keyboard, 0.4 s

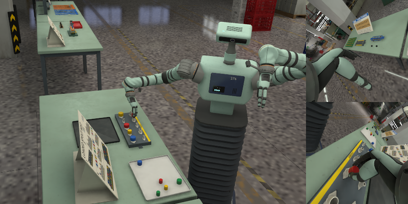R -81 988 1802, 0 100 -1, 31 -1 -95, 19, tips 14 22 104, 18 54 106, 3 54 105. L 481 572 1212, 0 100 0, 20 0 98, 81, tips 13 10 103, 18 -89 104, 3 -90 105. Base. Camera 1056, 2 44 90, 100 -4 0

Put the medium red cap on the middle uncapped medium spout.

R> d1 f16 s1 i1 x15 thumb 0 -2 1 index -1 1 0
